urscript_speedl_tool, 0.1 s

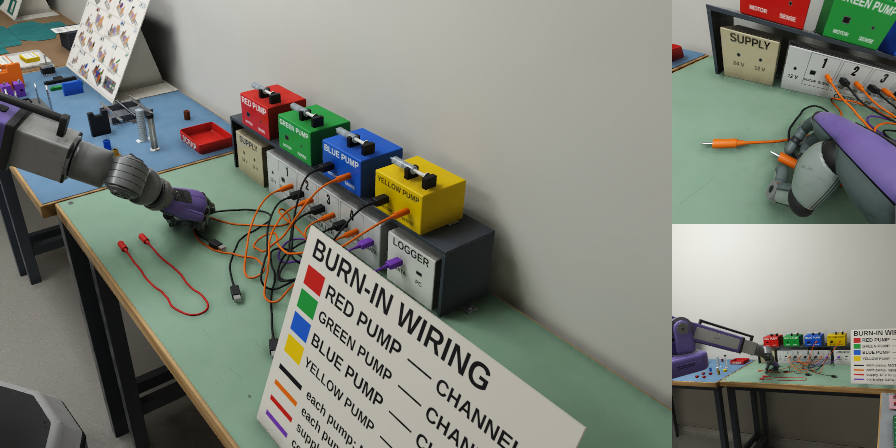R -320 734 1244, -13 91 39, 94 0 34, 4, tips 18 31 104, 18 64 104, 6 36 86, -9 31 78, -18 32 70. Base. Camera 1530, 0 51 86, 100 1 0

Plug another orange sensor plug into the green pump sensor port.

speedl(in_tool([-0.007, -0.006, 0.000, 0.00, 0.00, 0.00]), a=5)
rq_move(248)
set_thumb([-0.003, 0.022, -0.002])
set_index([0.003, -0.029, -0.009])
set_middle([0.000, 0.000, 0.000])
set_ring([0.000, 0.000, 0.000])
set_little([0.000, 0.000, 0.000])
set_base([0.000, 0.000, 0.00])
